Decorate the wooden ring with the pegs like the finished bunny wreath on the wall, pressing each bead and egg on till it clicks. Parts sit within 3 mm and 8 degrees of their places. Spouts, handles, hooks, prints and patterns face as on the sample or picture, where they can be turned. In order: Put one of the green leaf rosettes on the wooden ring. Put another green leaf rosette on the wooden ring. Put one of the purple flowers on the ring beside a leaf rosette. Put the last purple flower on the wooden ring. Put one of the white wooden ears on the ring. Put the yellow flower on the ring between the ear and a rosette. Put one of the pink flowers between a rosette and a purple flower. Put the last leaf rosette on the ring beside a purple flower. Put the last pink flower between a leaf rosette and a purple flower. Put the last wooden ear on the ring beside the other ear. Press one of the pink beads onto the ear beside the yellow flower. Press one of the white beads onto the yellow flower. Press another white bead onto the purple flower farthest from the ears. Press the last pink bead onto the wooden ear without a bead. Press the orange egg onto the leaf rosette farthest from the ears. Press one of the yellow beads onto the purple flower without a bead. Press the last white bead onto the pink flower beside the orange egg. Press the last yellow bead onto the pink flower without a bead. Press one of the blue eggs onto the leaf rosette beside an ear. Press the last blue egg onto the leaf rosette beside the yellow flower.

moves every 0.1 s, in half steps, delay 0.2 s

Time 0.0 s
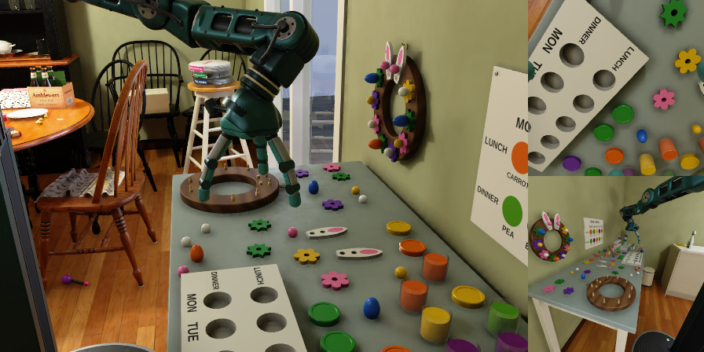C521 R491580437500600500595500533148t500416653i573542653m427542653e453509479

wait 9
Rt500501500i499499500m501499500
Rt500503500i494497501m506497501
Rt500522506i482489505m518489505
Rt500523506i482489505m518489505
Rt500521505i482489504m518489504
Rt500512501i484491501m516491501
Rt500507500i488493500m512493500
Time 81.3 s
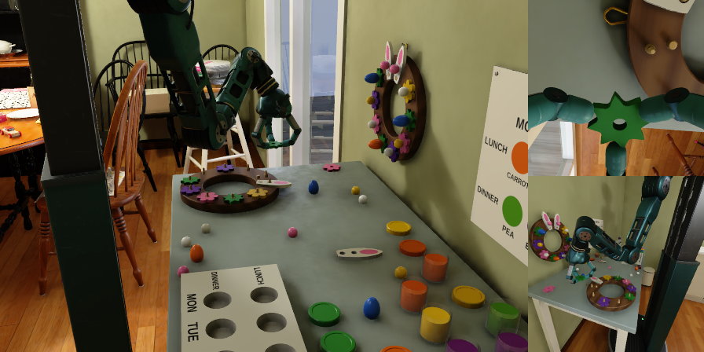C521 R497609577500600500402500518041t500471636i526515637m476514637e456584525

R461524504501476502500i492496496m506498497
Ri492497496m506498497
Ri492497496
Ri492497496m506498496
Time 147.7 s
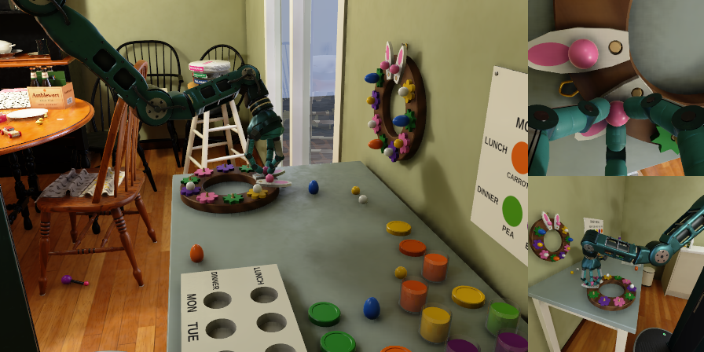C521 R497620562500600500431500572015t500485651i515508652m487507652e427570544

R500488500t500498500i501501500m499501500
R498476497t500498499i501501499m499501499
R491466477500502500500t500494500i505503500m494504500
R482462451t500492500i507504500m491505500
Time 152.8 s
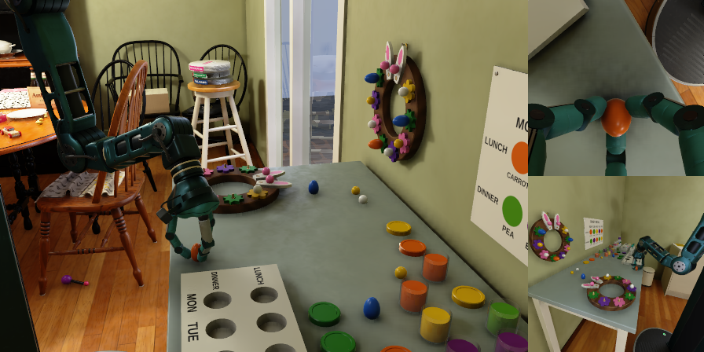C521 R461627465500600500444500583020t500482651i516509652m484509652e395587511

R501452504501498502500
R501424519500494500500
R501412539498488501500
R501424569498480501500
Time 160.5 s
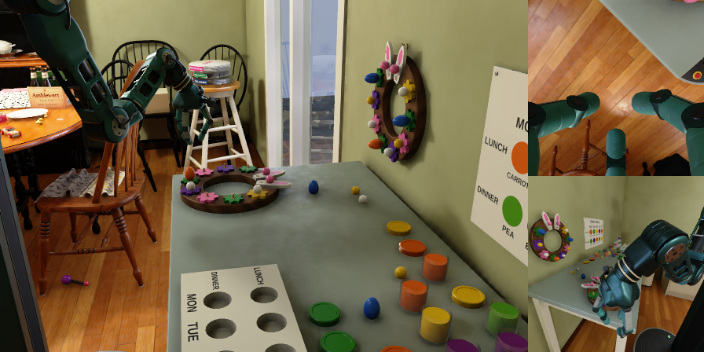C521 R447609599500600500405500469034t500475652i522512653m478512652e400581542

B500500422
B500500426
B500500433
B500500442
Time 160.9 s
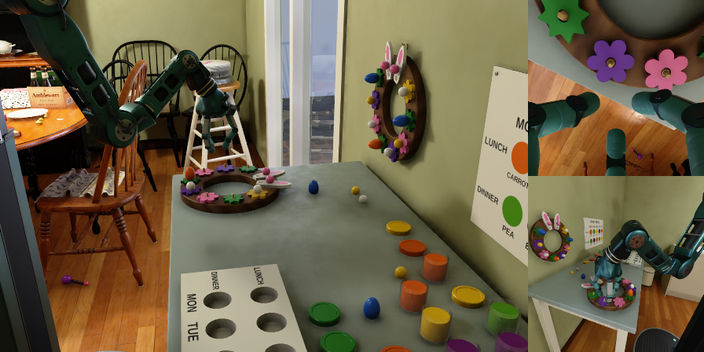C521 R465609578500600500400500492034t500475652i522512653m478512652e407581533

B500500453
B500500465
B500500477
R500500503 B501500489
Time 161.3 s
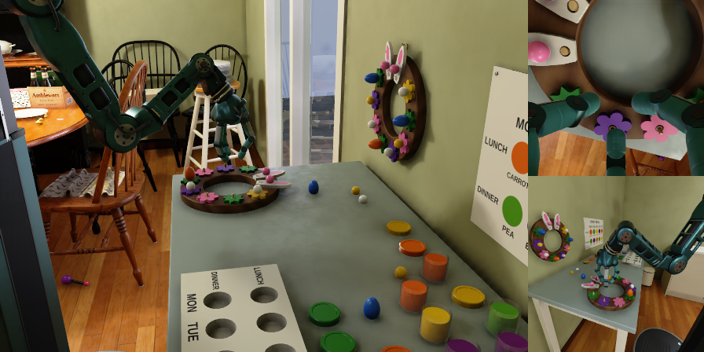C521 R474609561500600500400500508034t500475652i522512653m478512652e410581526

R498500504 B508500492
B522500484
R504500499 B538499470
R511504495 B551498459
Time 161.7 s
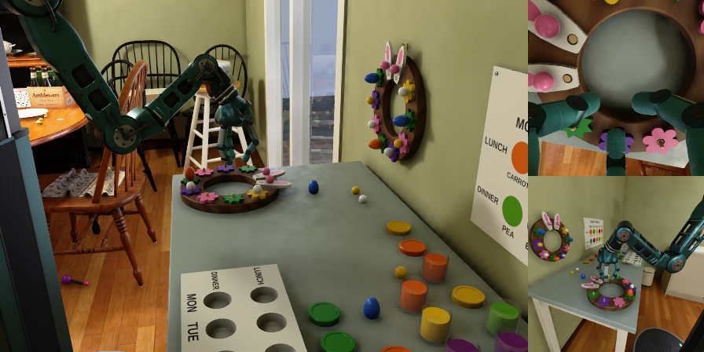C521 R477609557501600500401501511034t500475652i522512653m478512652e414581524

B558498454
B559498454
B555498456
B546498462
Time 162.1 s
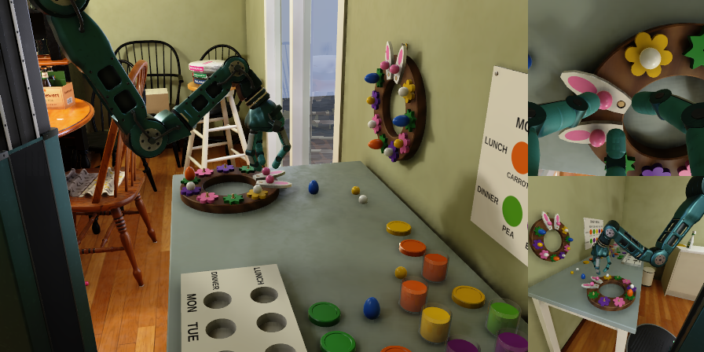C521 R508610535500600500403500524034t500475652i522512653m478512652e437581513

B532499473
B517499487
R494496505
hold
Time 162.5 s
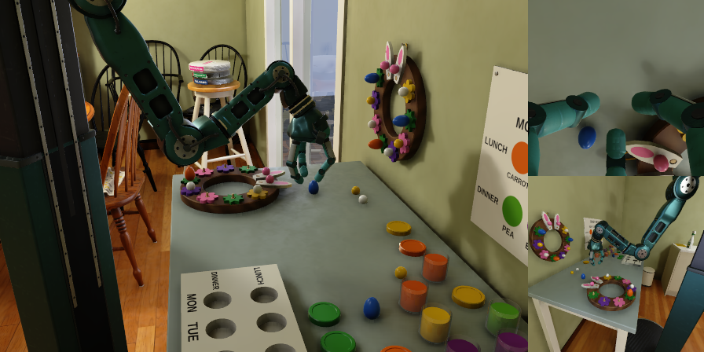C521 R523610520500600500405500532034t500475652i522512653m478512652e452581503

hold
R500500500
hold
hold
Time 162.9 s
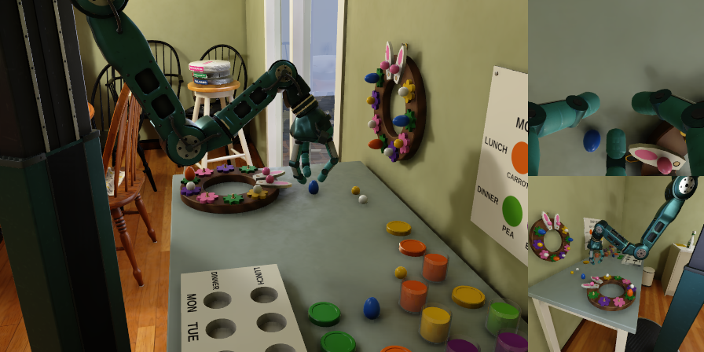C521 R522609521500600500405500532034t500475652i522512653m478512652e452581504

hold
hold
R522500524i499499500
R552502544500502500500t500502500i497498499m503499499
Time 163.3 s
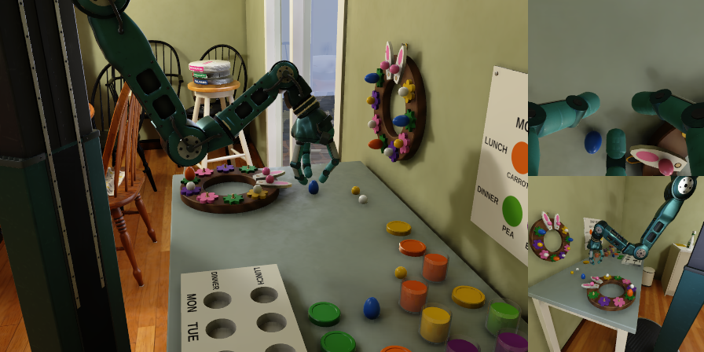C521 R523609521500600500405500532034t500475652i522512653m478512652e452581504

R575504562t500505498i492496497m507496497
R583508570500504500500t500501500i498499500m501499500
R584516575i502501501m499501501
R578524570500504497500
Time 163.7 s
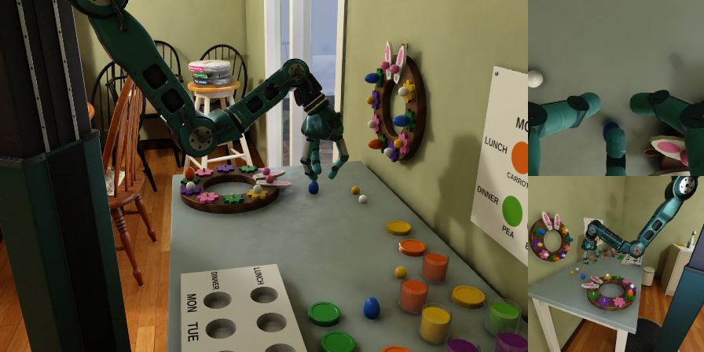C521 R534610530500600500406500533026t500478651i517510651m482510651e464574511

R558536552
R537542535502502499500
R518532514
hold
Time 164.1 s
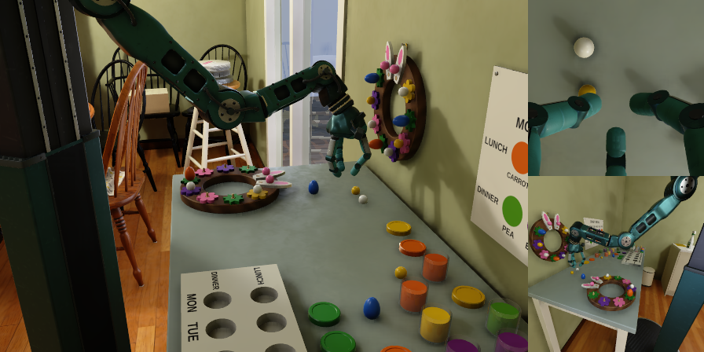C521 R548616543500600499406500535031t500476652i520512652m480512652e474563519

hold
hold
R520510503
R536522506
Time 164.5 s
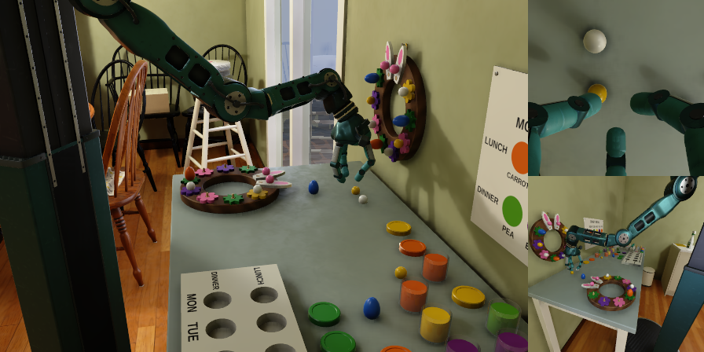C521 R550619544500600500407500536031t500476652i520512653m480512652e475562519

R532530504
R516536501
R503532500
R500522500500500497500
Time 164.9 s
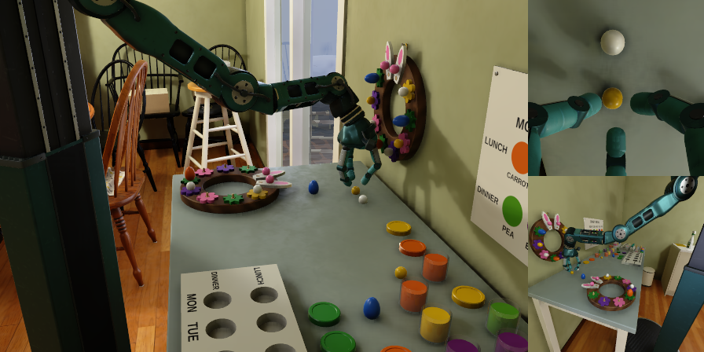C521 R555624545499600500407500536031t500476652i520512653m480512652e481555522

R497512500
hold
hold
hold
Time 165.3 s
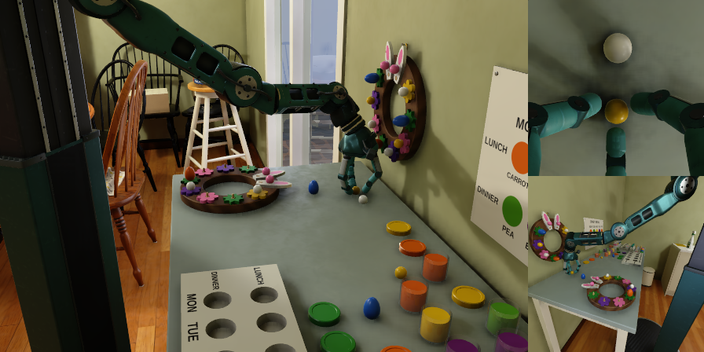C521 R555627545501600500407501536031t500476652i520512653m480512652e481555522

Rt500504500i496497500m504498500
hold
Rt500504500i495497500
Rt500504500i495497500m504498500
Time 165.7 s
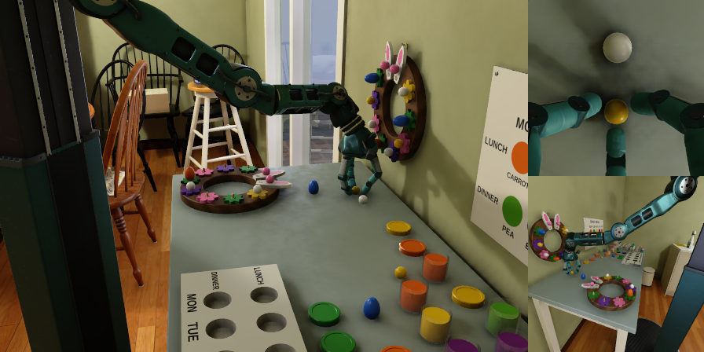C521 R555628545501600500407501536028t500478652i519511653m481511652e481555522

Rt500504500i495497500m504498500
Rt500504500i495497499m504498500
Rt500504498i493496496m506497497
Rt500514492i481489487m519489488
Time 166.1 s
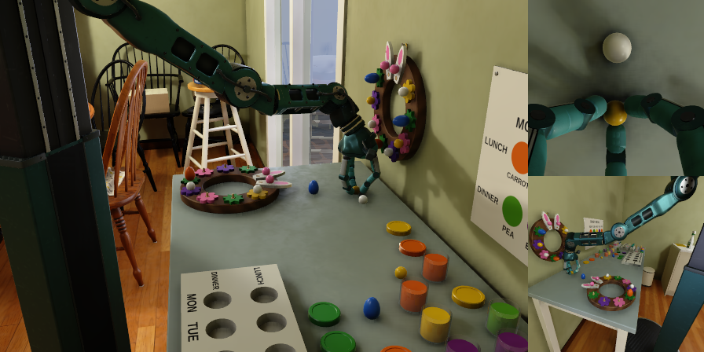C521 R555628545501600500407501536019t500482652i515508653m484509653e481555522

Rt500524485i470483476m530483477
Rt500526484i468481474m532481474
hold
hold
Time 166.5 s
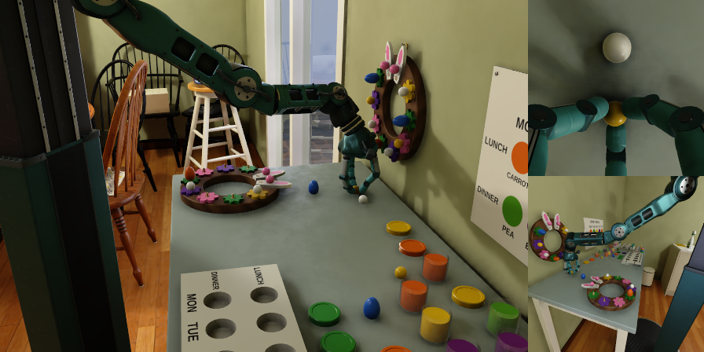C521 R555628545501600500407501536014t500484651i512507651m486508651e481555522

R492474499t500520489i474485482m526485482
R479444498t500517491i477487485m523487485
R463422500500490500500
R448414506500480500500t500520489i474485481m526485481
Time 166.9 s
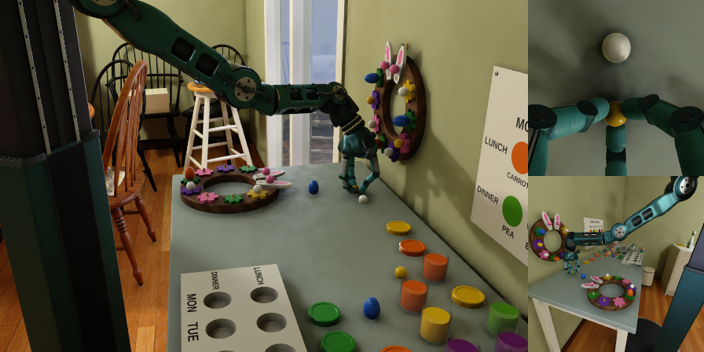C521 R554624545501600500407501536014t500484651i513507651m486508651e478559521

R428430520500474500500t500523487i471483478m529483478
R410454533500470503500t500525485i468482475m531482475
R401478540500468503500
R397490542500468503500
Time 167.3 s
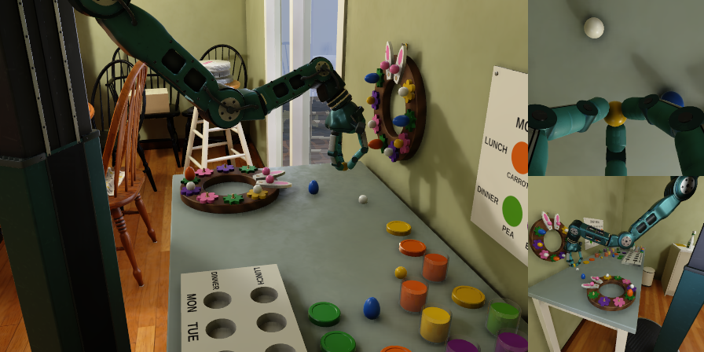C521 R542609547502600500403502523014t500484651i513507652m486508651e467569519

R396498541498468501500
R396500541498468501500
R396502541500468503500
R396500541501468502500
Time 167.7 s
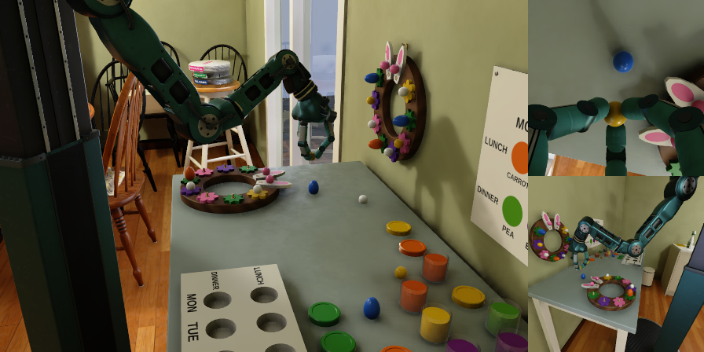C521 R521607556501600500400501500014t500484651i512507651m486508651e453577518

R396500541501468502500
R398500540501470502500
R398502540500470503500
R398504540498468501500
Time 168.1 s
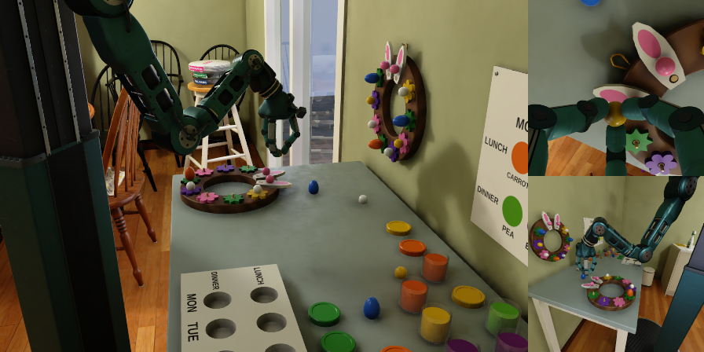C521 R499607564501600500403501477014t500484651i512507651m486508651e442581516

R398506540500468500500
R402510539501470502500
R421520530501474502500
R444528521500480503500t500523487i471483478m529483478
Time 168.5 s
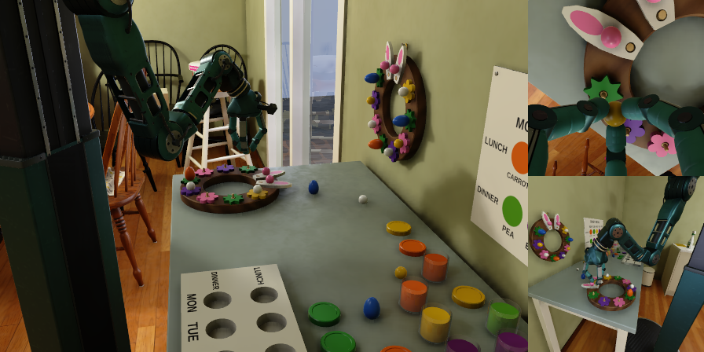C521 R478608572501600500410501456014t500484651i512507651m486508651e433584514

R471522511t500519490i476486483m524485483
R491508504501496502500t500517491i477487485m523486485
hold
hold
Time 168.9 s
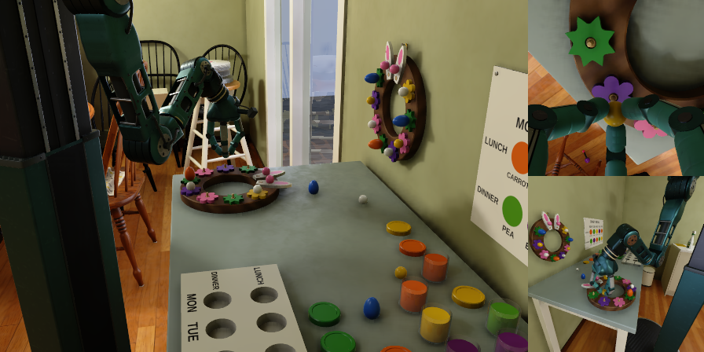C521 R468612576500600500416500446014t500484651i512507652m486508651e430585513

hold
hold
R498522504500498500500
R497542507500496500500
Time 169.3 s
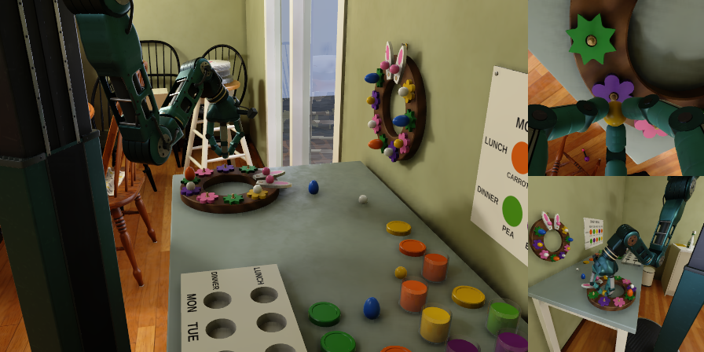C521 R468612576500600501416500445015t500484651i513507652m486508652e430585513

R496544505
R498534501500498500500
R500530500
R500528500
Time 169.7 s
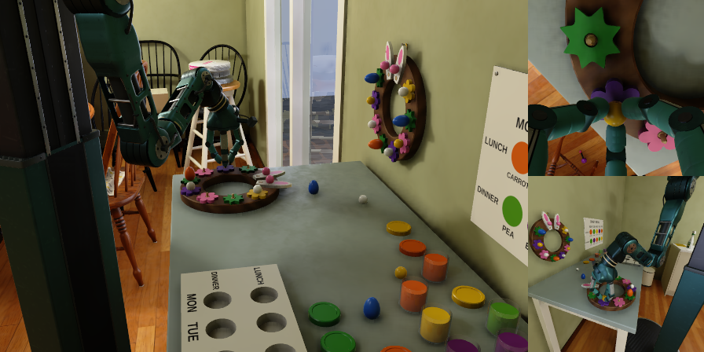C521 R467620577500600500417500444015t500484651i513507652m486508652e429585510

R500526500t500520489i474485481m526484481
R500520500t500523487i471483477m529483478
R500512500t500525485i468482474m531482475
R500502500i468482475
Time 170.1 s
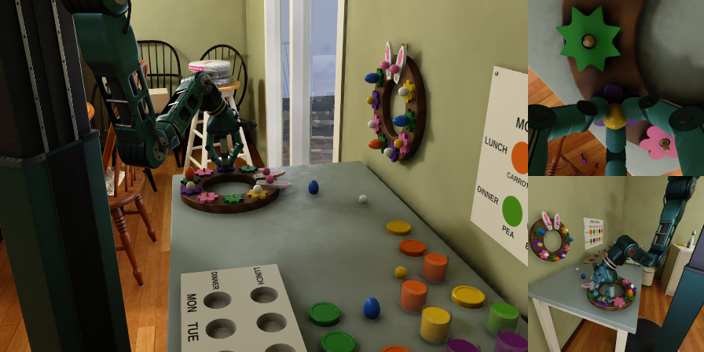C521 R467621577501600501418501443014t500484651i512507651m486508651e429585510

R499492498
R499486498
R500486500t500523486i471483477m529483478
R502488499t500524486i469482476m530483477
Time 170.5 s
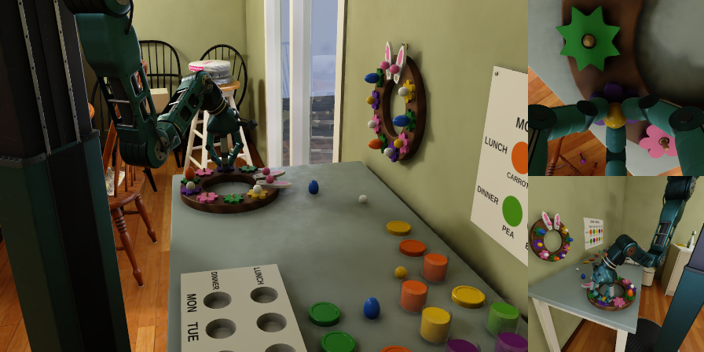C521 R467620577500600500418500443014t500484651i513507651m487508651e429586510

R500492500t500525485i468481474m531482476
Rm531482475
hold
Rt500519489i474485482m525486483
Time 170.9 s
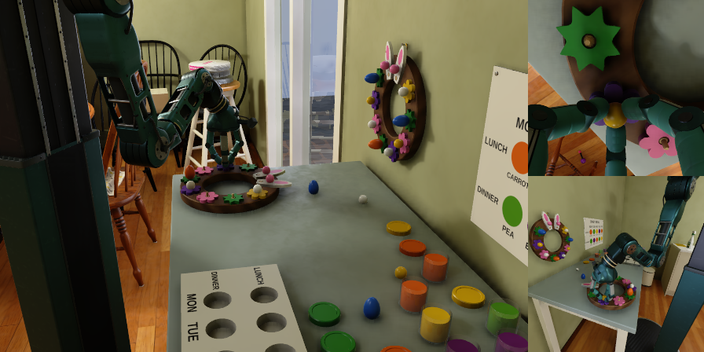C521 R467619577500600500418500443014t500484651i513507651m487508651e429585511

R500500500t500507497i491495495m509495495
Rt500499500i501500500m499500500
R500500500t500499500
Rt500498500i501501500m499501500
R499488498t500498500i502501500m499501500
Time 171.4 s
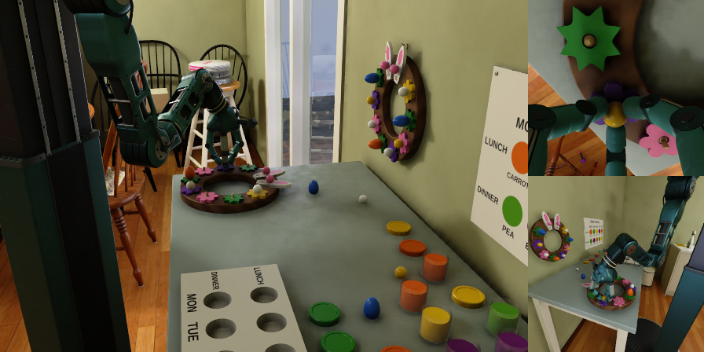C521 R467619578500600500418500443018t500482651i514508652m485509652e429585511

R504476495t500496500i503502500m497502500
R527464486500506500500t500497500i505503500
R553462471500512500500t500497500m497502500
R579470455500518500500m497502500
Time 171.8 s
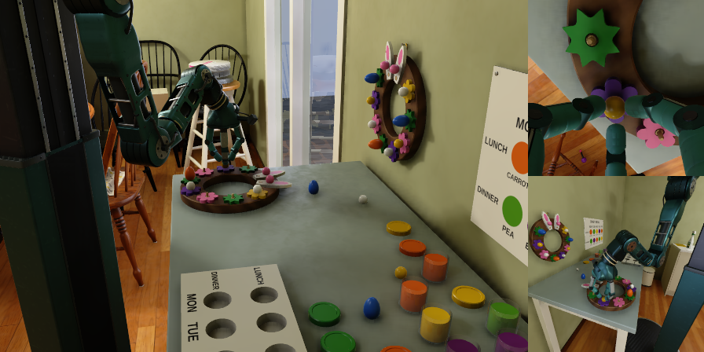C521 R469615576500600500417500445024t500479651i517510652m483510652e430585512

R594484446500520500500t500498501m498501501
R603496440498524501500
R604500442497524500500i501501501
R602500443499524498500i501501500
